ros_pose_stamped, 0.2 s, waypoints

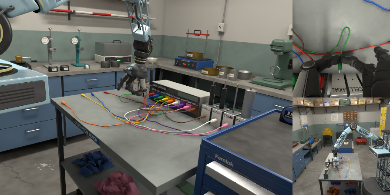R 776 129 890, -7 12 -99, 11 99 11, 0, tips 0 -14 158, 30 104 171, 0 8 160, -30 104 172. Base. Camera -106 -686 1242, 74 61 -29, 65 -76 6
pose: {position: {x: 0.7761, y: 0.1292, z: 0.8900}, orientation: {x: -0.053, y: -0.996, z: -0.058, w: 0.036}}
gripper: {position: 0.0000}
thumb: {thumb_x: 0.0000, thumb_y: -0.0138, thumb_z: 0.1577}
index: {index_x: 0.0303, index_y: 0.1039, index_z: 0.1714}
middle: {middle_x: 0.0000, middle_y: 0.0078, middle_z: 0.1600}
ring: {ring_x: -0.0303, ring_y: 0.1038, ring_z: 0.1716}
base: {forward: 0.0000, left: 0.0000, turn_left: 0.000}

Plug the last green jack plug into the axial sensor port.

pose: {position: {x: 0.7864, y: 0.1272, z: 0.8839}, orientation: {x: -0.052, y: -0.996, z: -0.061, w: 0.041}}
thumb: {thumb_x: 0.0000, thumb_y: -0.0120, thumb_z: 0.1566}
index: {index_x: 0.0303, index_y: 0.1045, index_z: 0.1714}
middle: {middle_x: 0.0000, middle_y: 0.0038, middle_z: 0.1580}
ring: {ring_x: -0.0303, ring_y: 0.1048, ring_z: 0.1706}
